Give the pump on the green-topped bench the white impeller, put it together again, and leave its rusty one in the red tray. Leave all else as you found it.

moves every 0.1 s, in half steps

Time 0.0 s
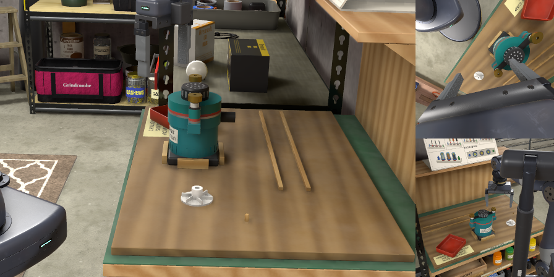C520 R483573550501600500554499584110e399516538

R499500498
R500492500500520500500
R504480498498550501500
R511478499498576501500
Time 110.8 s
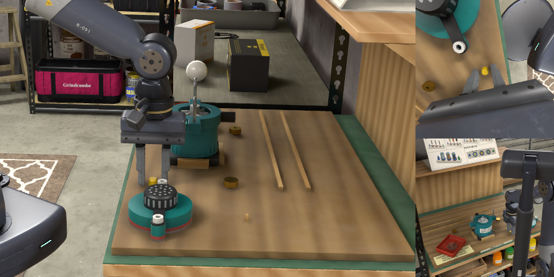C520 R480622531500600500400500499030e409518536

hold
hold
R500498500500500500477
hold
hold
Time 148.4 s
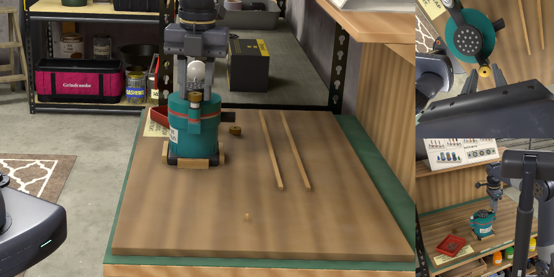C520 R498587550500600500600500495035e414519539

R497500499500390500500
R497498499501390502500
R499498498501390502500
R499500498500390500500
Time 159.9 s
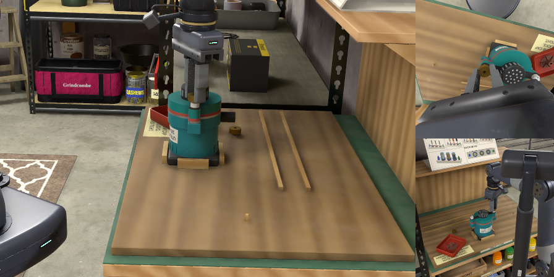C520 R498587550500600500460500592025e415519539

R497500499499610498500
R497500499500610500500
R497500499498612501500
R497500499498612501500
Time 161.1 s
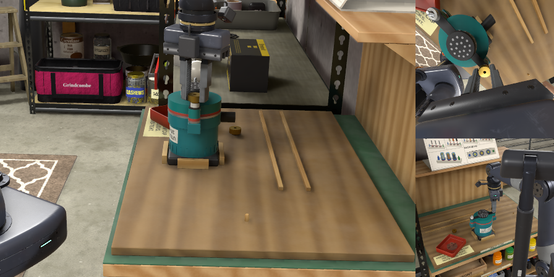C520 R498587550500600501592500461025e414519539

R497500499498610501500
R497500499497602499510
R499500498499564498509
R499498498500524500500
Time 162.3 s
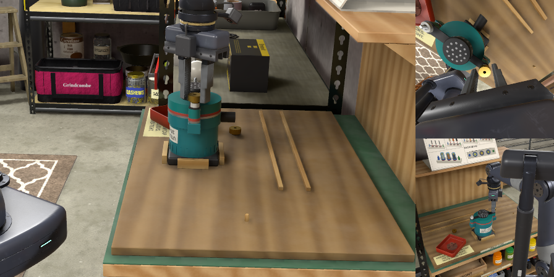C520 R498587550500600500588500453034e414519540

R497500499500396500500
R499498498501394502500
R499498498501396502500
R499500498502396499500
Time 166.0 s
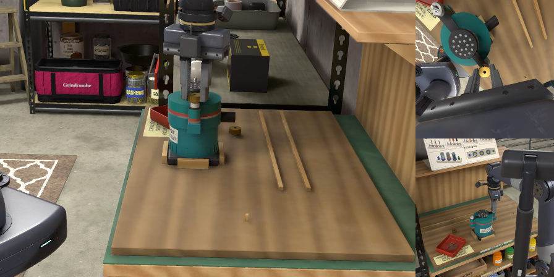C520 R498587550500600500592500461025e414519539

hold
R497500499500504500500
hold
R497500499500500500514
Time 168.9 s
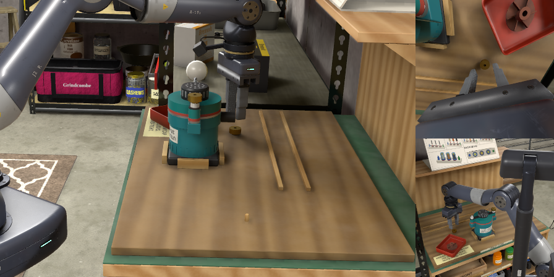C520 R520612601500600500459500591039e445539564

R497498499
hold
R499500498
R499516498
R499530498
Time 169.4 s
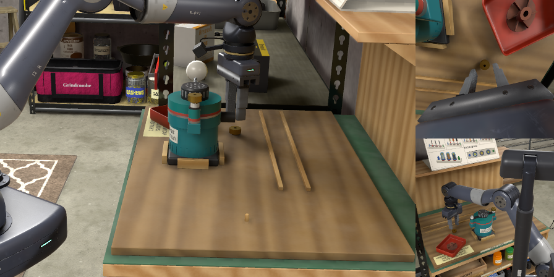C520 R520613601500600500458500591039e445539564

R499532498
R500528500
R499524498
R499518498
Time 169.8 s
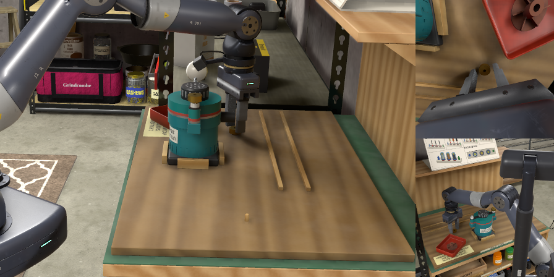C520 R520620602500600500459500591039e447540565

R497510499
hold
hold
hold
R499498498500500500483
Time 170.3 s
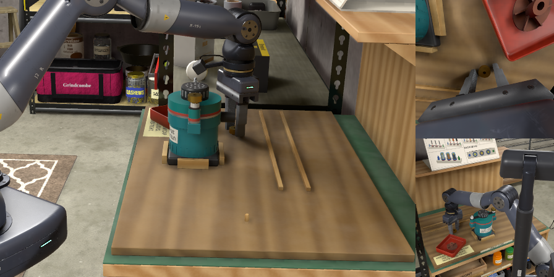C520 R520621602500600500459500591039e447540565

hold
hold
hold
R497498499502500499494
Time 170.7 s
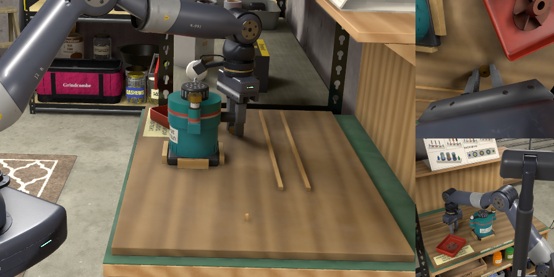C520 R520621601500600500459500591025e447541565

hold
R499498498500500500500
hold
hold
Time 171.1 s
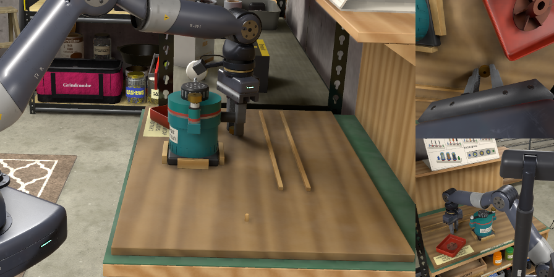C520 R520621601500600500459500591025e447540565

hold
R497474499500492500500
R497450499500480500500
R498430501500450500500
R500420500501418502500
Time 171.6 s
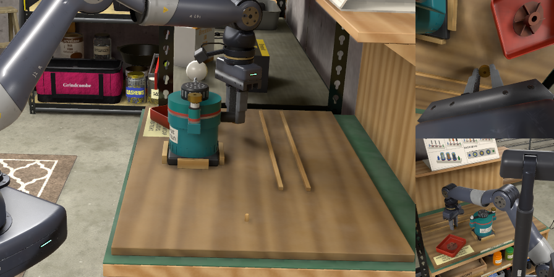C520 R520612602500600500442500581025e445539564

R499414498501402502500
R498412496500398500500
R495412496500398500500
R490414494500398500500
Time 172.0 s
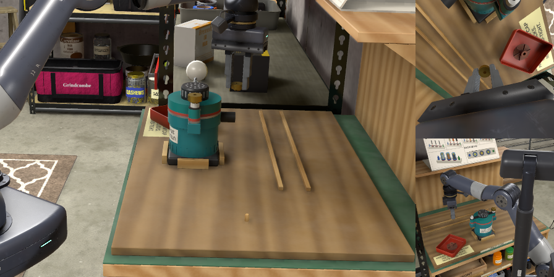C520 R520596601500600500404500529025e444538563

R481424485501398502500
R468434474501398502500
R457454462500400500500
R446470454502400499500
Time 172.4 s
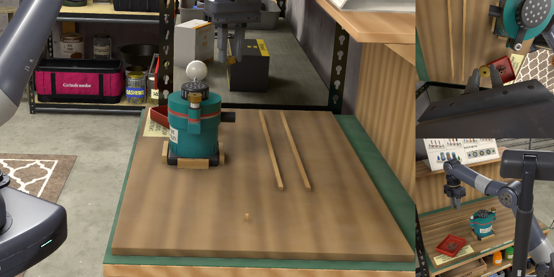C520 R513580596500600500415500447025e438532559

R438484449501398502500
R437496448500398500500
R445506457500398500500
R457512467500404500500
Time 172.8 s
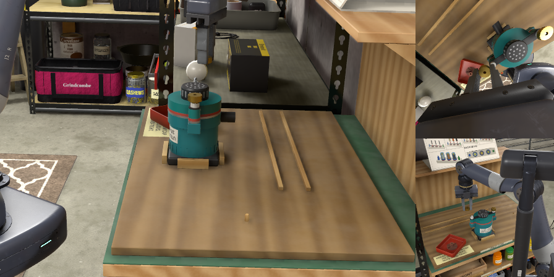C520 R501579586501600500476500403025e424523551

R474522478501426502500
R486526487500456500500
R494518494500480500500
R496504497
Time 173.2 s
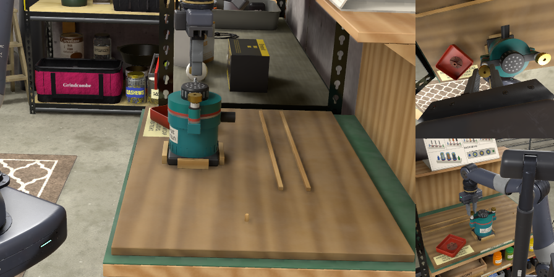C520 R497583583500600500514500401025e420521549

hold
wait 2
R497500499
R497504499
R499506498
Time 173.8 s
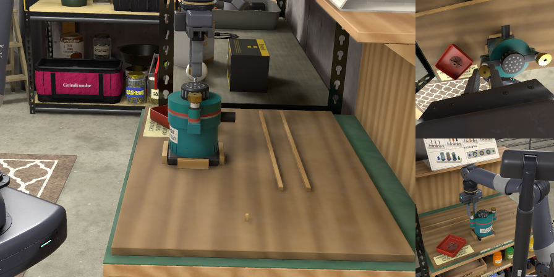C520 R497584583500600500514500401025e420521549

R499506498
R499506498
R497506499
R497508499
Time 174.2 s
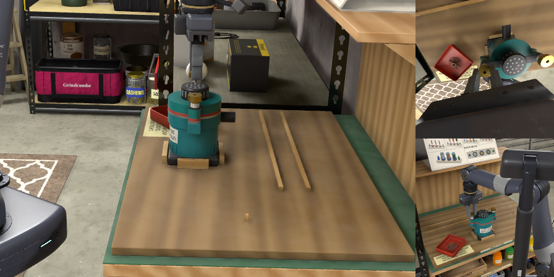C520 R497586583500600500514500401025e420521549

hold
R499502498
hold
hold
R499500498500546500500
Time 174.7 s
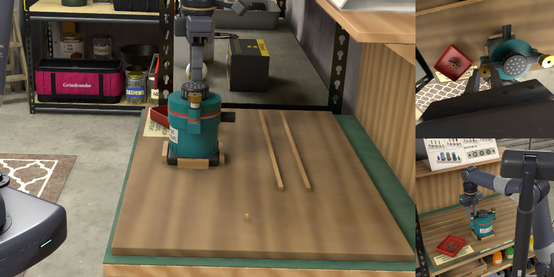C520 R497586583500600500514500401025e420521549

R499500498498592501500
R499500498497608499500
R499500498499608498500
R499500498499610498500
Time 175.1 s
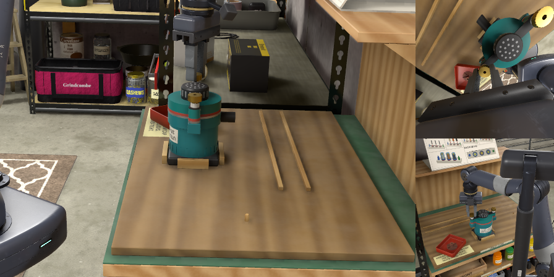C520 R497586583500600500443500418025e420521549

R499500498500610500500
R499500498500608500500
R499500498497610499500
R499500498497612499500
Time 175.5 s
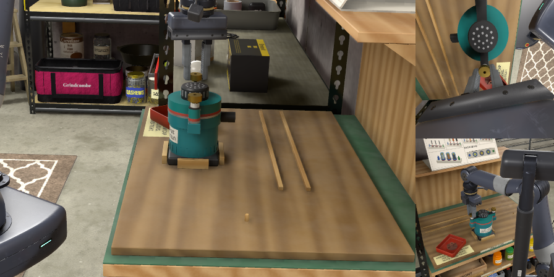C520 R497586583500600500401500485025e420521549

R499500498499610498500
R499500498499610498500
R499500498499610498500
R497500499499610498500
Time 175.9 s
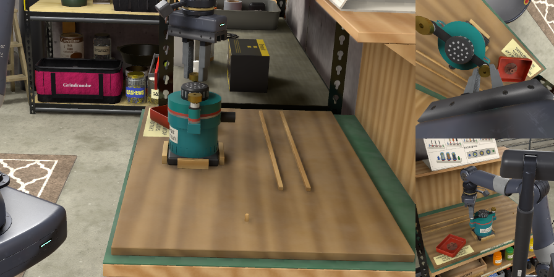C520 R497586583500600500423500563025e420521549

R497500499499610498500
R497500499499610498500
R497500499499610498500
R497500499499610498500
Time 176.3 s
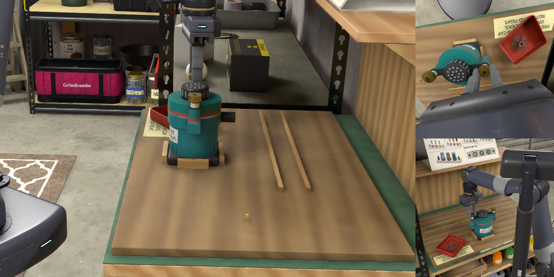C520 R497587583500600500494500600025e420521549

R497500499499610498500
R497500499500610500500
R497500499500610500500
R497500499499610498500
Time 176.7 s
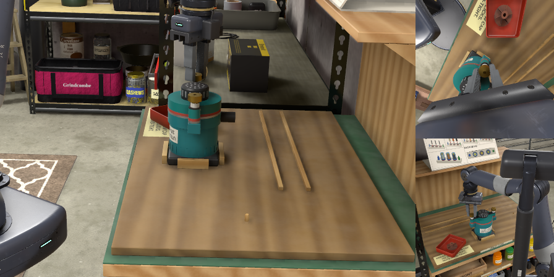C520 R497587583500600500569500573025e420521549

R497500499500610500500
R497500499500610500500
R497500499500610500500
R497500499500610500500
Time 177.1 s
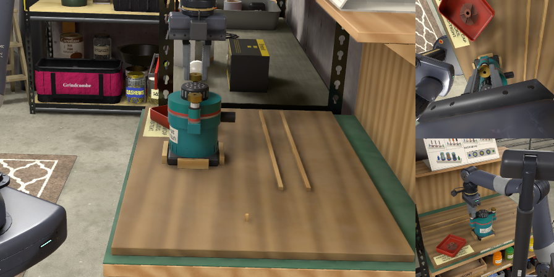C520 R497587583500600500600500498025e420521549

R497500499499610498500
R497500499497610499500
R497502499498602501510
R499500498500564500500
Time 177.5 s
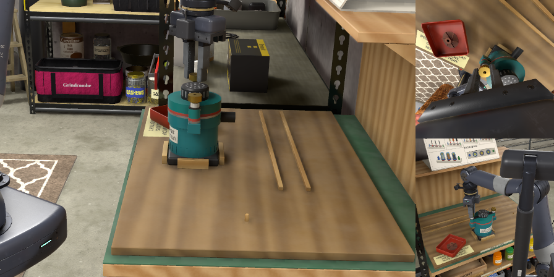C520 R497587583500600500568500427025e420521549

R499500498500524500500
hold
hold
hold
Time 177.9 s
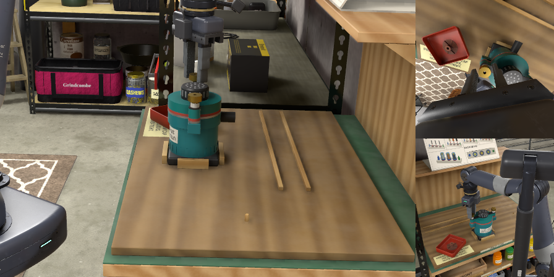C520 R497587583500600500560500420035e420521549

R497500499500452500500
R497500499500408500500
R499498498502392499500
R499498498502390499500
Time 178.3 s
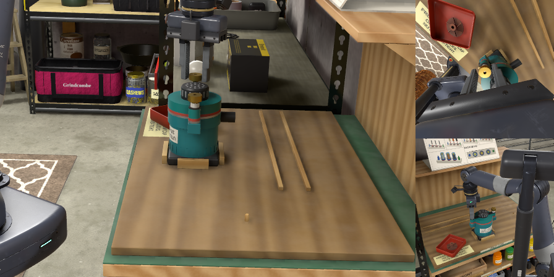C520 R497587583500600500596500472035e420521549

R499498498501390502500
R497498499501388502500
R499500498500390500500
R499498498500390500500
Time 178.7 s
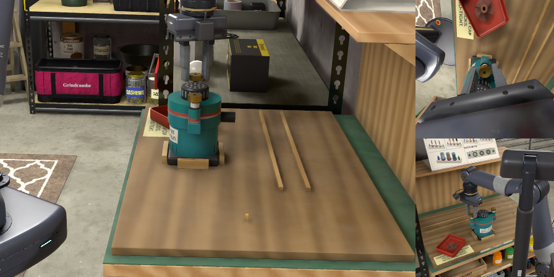C520 R497587583500600500585500553035e420521549

R497498499501390502500
R499498498501390502500
R499500498503392501500
R499500498502390499500
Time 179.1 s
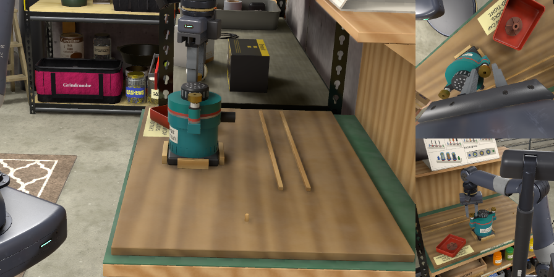C520 R497587583500600500519500598035e420521549

R497498499500390500500
R497498499500390500500
R499498498501390502500
R499498498501390502500
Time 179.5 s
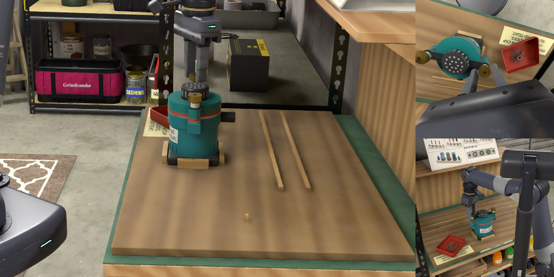C520 R497587583500600500441500580035e420521549

R499500498500390500500
R497498499500388500500
R497498499500390500500
R499498498501390502500
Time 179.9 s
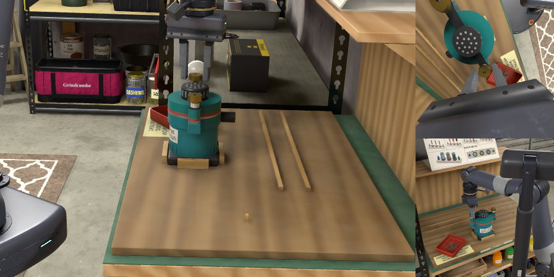C520 R497587583500600500401500510035e420521549

R499498498501390502500
R499500498502390499500
R497500499502390499500
R499498498500390500500
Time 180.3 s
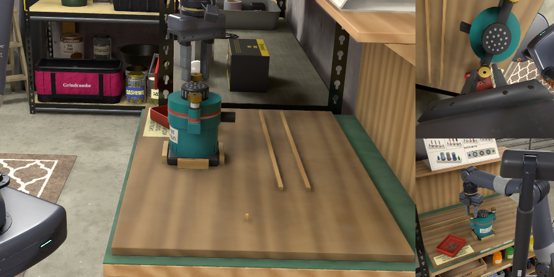C520 R497587583500600500425500433035e420521549

R499498498501390502500
R499498498501390502500
R499498498500390500500
R497498499500398500500
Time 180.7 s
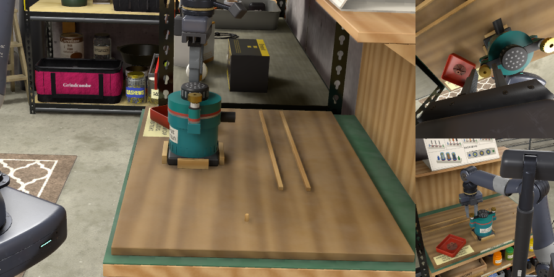C520 R497587583500600500498500400035e420521549

R497498499500436500500
R499500498502478499500
R499500498
R499498498500500500483
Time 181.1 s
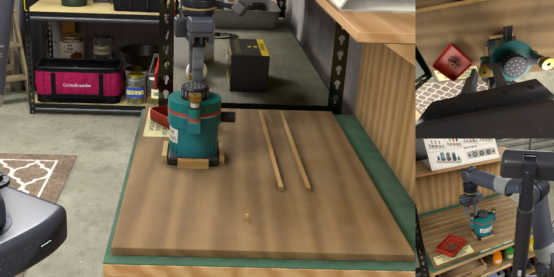C520 R497587583500600500517500401035e420521549

hold
hold
hold
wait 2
R497500499500546500490
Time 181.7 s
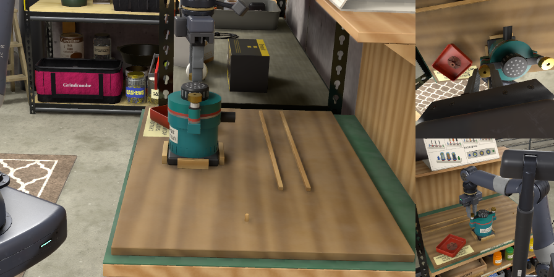C520 R497587583500600500517500402025e420521549

R497500499500592500500
R497500499500610500500
R497500499499610498500
R497500499499610498500
